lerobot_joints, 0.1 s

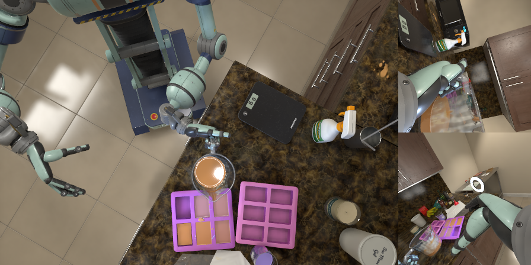R joints 28 48 -8 128 -123 63 -99, 547 -198 1198, 29 82 -49, 95 -31 4, 96, tips 15 -12 123, 21 106 124, 4 106 125, -13 107 122. L joints 24 11 -46 97 107 86 4, 610 163 1080, 95 5 30, 0 -99 16, 0, tips 54 -100 78, 22 -40 60, 5 -44 52, -12 -44 53. Torso joints 487. Camera 608 105 1921, -10 3 -99, 27 96 1
{"right_j1.pos": 27.8, "right_j2.pos": 48.4, "right_j3.pos": -8.3, "right_j4.pos": 127.5, "right_j5.pos": -123.5, "right_j6.pos": 62.9, "right_j7.pos": -98.8, "right_grip.pos": 100, "right_thumb_x.pos": 14.9, "right_thumb_y.pos": -12.0, "right_thumb_z.pos": 123.1, "right_index_x.pos": 21.1, "right_index_y.pos": 105.6, "right_index_z.pos": 124.2, "right_middle_x.pos": 3.9, "right_middle_y.pos": 106.3, "right_middle_z.pos": 125.3, "right_ring_x.pos": -12.6, "right_ring_y.pos": 106.7, "right_ring_z.pos": 121.6, "left_j1.pos": 24.0, "left_j2.pos": 11.0, "left_j3.pos": -45.8, "left_j4.pos": 97.0, "left_j5.pos": 107.3, "left_j6.pos": 86.0, "left_j7.pos": 3.7, "left_grip.pos": 0, "left_thumb_x.pos": 54.3, "left_thumb_y.pos": -99.7, "left_thumb_z.pos": 77.6, "left_index_x.pos": 21.9, "left_index_y.pos": -40.1, "left_index_z.pos": 59.9, "left_middle_x.pos": 5.4, "left_middle_y.pos": -43.7, "left_middle_z.pos": 52.3, "left_ring_x.pos": -12.0, "left_ring_y.pos": -43.5, "left_ring_z.pos": 52.9, "t1.pos": 486.8}

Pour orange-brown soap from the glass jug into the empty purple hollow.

{"right_j1.pos": 27.6, "right_j2.pos": 48.5, "right_j3.pos": -8.1, "right_j4.pos": 127.7, "right_j5.pos": -123.4, "right_j6.pos": 62.8, "right_j7.pos": -98.8, "right_grip.pos": 100, "right_thumb_x.pos": 14.9, "right_thumb_y.pos": -12.0, "right_thumb_z.pos": 123.1, "right_index_x.pos": 21.1, "right_index_y.pos": 105.6, "right_index_z.pos": 124.3, "right_middle_x.pos": 3.9, "right_middle_y.pos": 106.3, "right_middle_z.pos": 125.3, "right_ring_x.pos": -12.6, "right_ring_y.pos": 106.7, "right_ring_z.pos": 121.6, "left_j1.pos": 24.3, "left_j2.pos": 10.4, "left_j3.pos": -45.8, "left_j4.pos": 97.1, "left_j5.pos": 107.2, "left_j6.pos": 86.2, "left_j7.pos": 3.0, "left_grip.pos": 0, "left_thumb_x.pos": 54.3, "left_thumb_y.pos": -99.7, "left_thumb_z.pos": 77.5, "left_index_x.pos": 22.6, "left_index_y.pos": -40.9, "left_index_z.pos": 57.9, "left_middle_x.pos": 5.3, "left_middle_y.pos": -44.7, "left_middle_z.pos": 52.3, "left_ring_x.pos": -12.2, "left_ring_y.pos": -44.9, "left_ring_z.pos": 52.0, "t1.pos": 486.9}
